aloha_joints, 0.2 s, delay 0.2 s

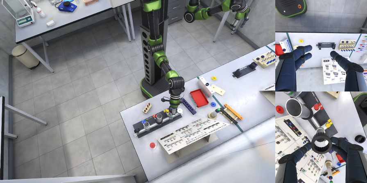R joints 25 6 96 -15 -66 -155, 514 -448 218, 1 1 -100, -68 74 0, 48, tips 0 -33 145, 12 32 147, -12 32 147. L joints 5 -3 135 -38 -98 -129, 449 323 386, 19 5 -98, 34 93 12, 48, tips 0 33 145, 12 -32 147, -12 -32 146. Torso joints 831. Base. Camera 717 -824 1218, -42 25 -87, 66 74 -10
[0.083, -0.051, 2.352, -0.659, -1.704, -2.254, 0.38, 0.000, 0.033, 0.145, 0.012, -0.032, 0.147, -0.012, -0.032, 0.146, 0.432, 0.111, 1.682, -0.268, -1.145, -2.711, 0.38, 0.000, -0.033, 0.145, 0.012, 0.032, 0.147, -0.012, 0.032, 0.147, 0.831, 0.000, 0.000, 0.000]

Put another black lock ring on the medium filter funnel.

[0.082, -0.051, 2.352, -0.660, -1.704, -2.253, 0.38, 0.000, 0.034, 0.145, 0.012, -0.032, 0.147, -0.012, -0.033, 0.146, 0.436, 0.113, 1.660, -0.270, -1.121, -2.710, 0.26, 0.000, -0.020, 0.142, 0.012, 0.021, 0.145, -0.012, 0.020, 0.145, 0.831, 0.000, 0.000, 0.000]
